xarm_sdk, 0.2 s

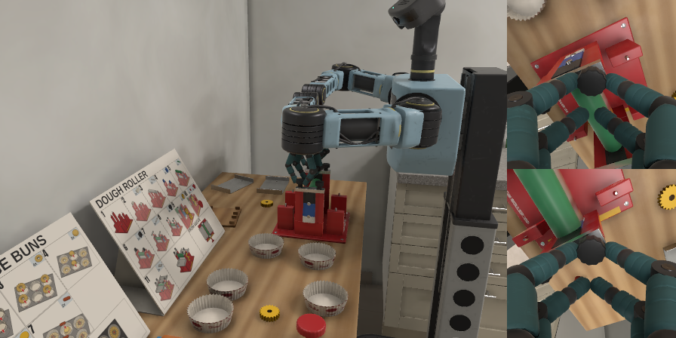R 360 -98 181, 0 0 -100, 91 -41 0, 19, tips 18 -18 130, 19 18 130, -19 6 127, -19 -9 127. L 357 74 181, 0 0 -100, 91 -40 0, 20, tips 18 18 131, 19 -18 131, -19 -10 128, -19 11 129. Base. Camera 159 1257 612, 27 -91 -32, -96 -28 -2
right.set_servo_cartesian([359.7, -97.7, 181.4, -179.9, -0.1, 66.0])
right.set_gripper_position(148)
right.move_thumb(18.3, -17.8, 130.5)
right.move_index(18.6, 17.9, 130.4)
right.move_middle(-18.6, 6.2, 126.6)
right.move_ring(-18.6, -8.8, 127.2)
left.set_servo_cartesian([356.9, 74.3, 181.4, 180.0, -0.2, 66.2])
left.set_gripper_position(151)
left.move_thumb(18.3, 18.1, 130.6)
left.move_index(18.6, -17.9, 130.7)
left.move_middle(-18.6, -9.9, 128.4)
left.move_ring(-18.6, 10.7, 128.6)
base.move(0.0, 0.0, 0.0)

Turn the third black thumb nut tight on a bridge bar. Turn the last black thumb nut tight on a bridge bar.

right.set_servo_cartesian([358.6, -97.6, 181.9, -179.9, 0.0, 64.0])
right.set_gripper_position(34)
right.move_thumb(18.4, -10.7, 128.4)
right.move_index(18.6, 5.9, 126.4)
right.move_middle(-18.6, 4.9, 126.6)
right.move_ring(-18.6, -7.7, 127.0)
left.set_servo_cartesian([355.9, 74.3, 182.0, 180.0, -0.2, 64.1])
left.set_gripper_position(38)
left.move_thumb(18.3, 10.1, 128.6)
left.move_index(18.6, -6.9, 126.7)
left.move_middle(-18.6, -6.9, 127.4)
left.move_ring(-18.6, 7.7, 127.6)
